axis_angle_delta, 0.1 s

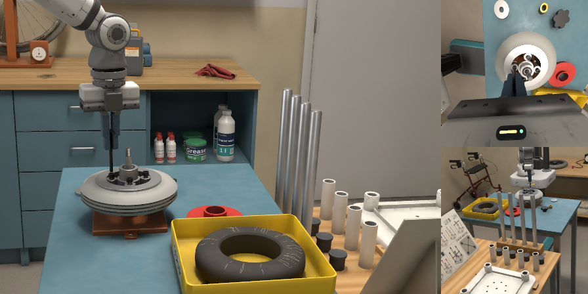R 511 235 171, 1 1 -100, 98 22 1, 5. Base. Camera 511 -932 534, 18 94 -30, 98 -18 4

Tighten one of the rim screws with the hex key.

position: 0.1 0.0 0.0; rotation: -0.01 0.00 1.00 31.0; gripper: 0.0
